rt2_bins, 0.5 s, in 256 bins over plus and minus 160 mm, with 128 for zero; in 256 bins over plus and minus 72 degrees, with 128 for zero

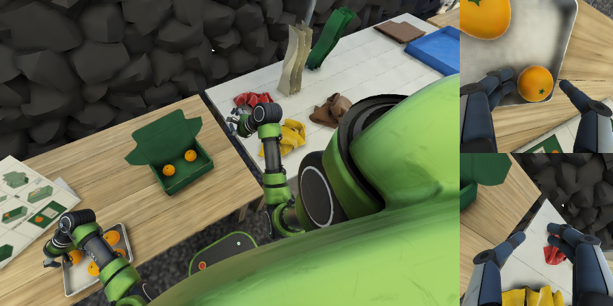R 555 -306 1020, 83 -3 -55, 43 -60 68, 34, tips 0 -26 146, 12 25 146, -12 25 147. L 391 491 836, -13 34 -93, -10 93 35, 73, tips 0 46 145, 12 -45 147, -12 -43 146. Base. Head -29 60. Camera 90 -34 1669, 43 -24 -87, -48 -88 0

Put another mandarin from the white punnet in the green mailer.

0 128 128 128 128 128 128 185 128 128 128 128 128 128 128 128 128 128 128 128 128 128 128 162 128 116 127 128 140 128 128 141 128 128 128 128 128 128
